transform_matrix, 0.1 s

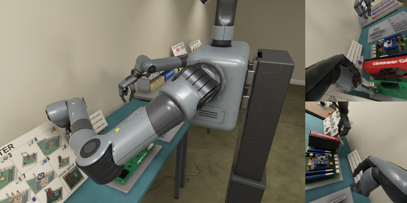R 534 -185 209, 0 0 -100, 74 67 0, 7, tips 16 30 124, 25 63 125, 6 44 74, -13 40 67. L 593 165 149, 0 0 -100, -53 85 0, 0, tips 21 -39 123, 24 -58 125, 6 -54 124, -13 -40 59. Base. Camera -32 741 702, 37 -83 -43, -91 -41 0
right matrix: -0.668 0.744 0.001 0.534 0.744 0.668 0.001 -0.185 0.000 0.001 -1.000 0.209; gripper: 0.007; thumb: 0.016 0.030 0.124; index: 0.025 0.063 0.125; middle: 0.006 0.044 0.074; ring: -0.013 0.040 0.067
left matrix: -0.847 -0.532 0.002 0.593 -0.532 0.847 0.002 0.165 -0.003 0.000 -1.000 0.149; gripper: 0.000; thumb: 0.021 -0.039 0.123; index: 0.024 -0.058 0.125; middle: 0.006 -0.054 0.124; ring: -0.013 -0.040 0.059
base: 0.000 0.000 0.000

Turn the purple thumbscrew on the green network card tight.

right matrix: -0.668 0.744 0.001 0.533 0.744 0.668 0.001 -0.185 0.000 0.001 -1.000 0.209; gripper: 0.008; thumb: 0.016 0.029 0.124; index: 0.025 0.062 0.125; middle: 0.006 0.044 0.075; ring: -0.013 0.041 0.066
left matrix: -0.958 -0.287 -0.003 0.592 -0.287 0.958 0.002 0.164 0.002 0.003 -1.000 0.150; thumb: 0.017 -0.055 0.116; index: 0.023 -0.044 0.120; middle: 0.006 -0.046 0.119; ring: -0.013 -0.041 0.058
